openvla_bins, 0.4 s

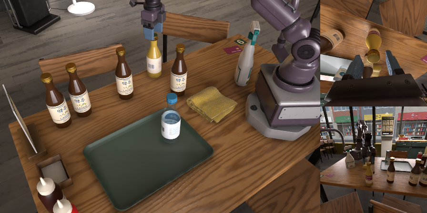R -26 -295 1077, 0 71 71, 47 -62 62, 58. Camera 763, 0 -71 -71

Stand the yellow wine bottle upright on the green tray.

128 143 143 128 128 128 157
